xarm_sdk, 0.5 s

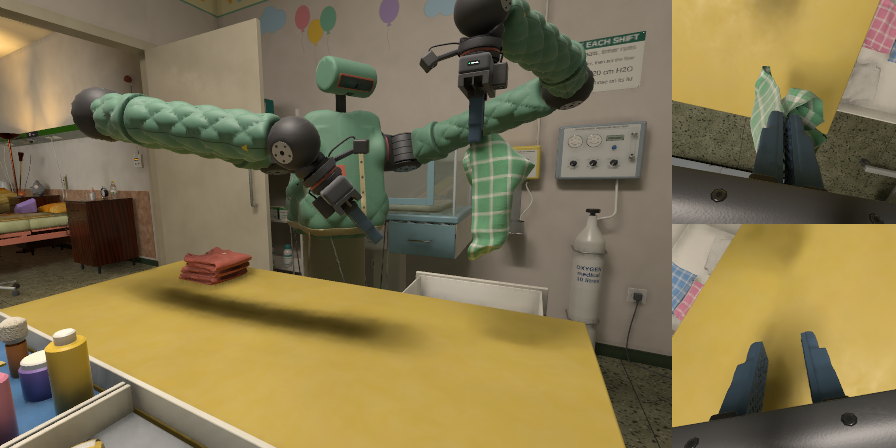R 754 -110 1028, 5 64 -77, 100 -7 0, 30. L 783 71 1196, 2 -2 -100, -74 67 -3, 4. Base. Camera 1330 -298 1143, -97 20 -16, 21 98 -2
right.set_servo_cartesian([754.1, -109.7, 1028.0, -179.9, -39.6, 85.9])
right.set_gripper_position(230)
left.set_servo_cartesian([783.3, 71.4, 1196.0, -178.3, 0.0, -132.0])
left.set_gripper_position(30)
base.move(0.0, 0.0, 0.0)

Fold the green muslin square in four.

right.set_servo_cartesian([723.8, -94.1, 1020.5, -180.2, -46.5, 68.1])
left.set_servo_cartesian([774.7, 65.3, 1215.1, -179.1, 0.2, -132.0])
left.set_gripper_position(41)
